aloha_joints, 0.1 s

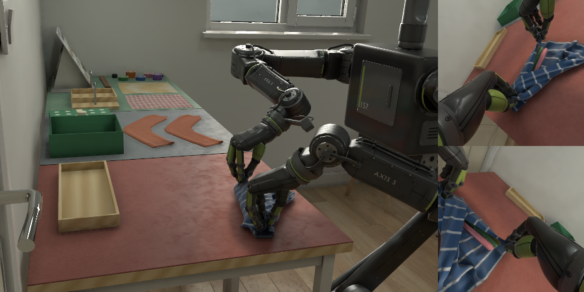R joints 91 17 -102 115 38 -86 101, 471 17 43, 19 0 -98, 98 7 19, 0, tips 16 38 125, 22 50 125, 4 47 126, -12 47 121, -28 49 109. L joints 40 52 -34 108 72 -68 -7, 492 216 29, 4 -6 -100, -71 70 -7, 0, tips 16 -38 125, 22 -51 126, 4 -48 126, -12 -47 122, -28 -49 109. Torso joints 305. Base. Camera 874 1030 476, -31 -90 -31, -95 31 4
[0.703, 0.916, -0.601, 1.882, 1.252, -1.187, -0.126, 0.00, 0.016, -0.038, 0.125, 0.022, -0.051, 0.126, 0.004, -0.048, 0.126, -0.012, -0.047, 0.122, -0.028, -0.049, 0.109, 1.588, 0.298, -1.788, 1.999, 0.655, -1.496, 1.761, 0.00, 0.016, 0.038, 0.125, 0.022, 0.050, 0.125, 0.004, 0.047, 0.126, -0.012, 0.047, 0.121, -0.028, 0.049, 0.109, 0.305, 0.000, 0.000, 0.000]

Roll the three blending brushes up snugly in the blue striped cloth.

[0.703, 0.916, -0.601, 1.882, 1.252, -1.188, -0.126, 0.00, 0.016, -0.056, 0.119, 0.021, -0.042, 0.122, 0.005, -0.042, 0.123, -0.012, -0.047, 0.122, -0.028, -0.049, 0.109, 1.566, 0.264, -1.806, 2.037, 0.604, -1.590, 1.846, 0.00, 0.016, 0.057, 0.119, 0.020, 0.039, 0.122, 0.005, 0.042, 0.123, -0.012, 0.048, 0.122, -0.028, 0.048, 0.109, 0.305, 0.000, 0.000, 0.000]
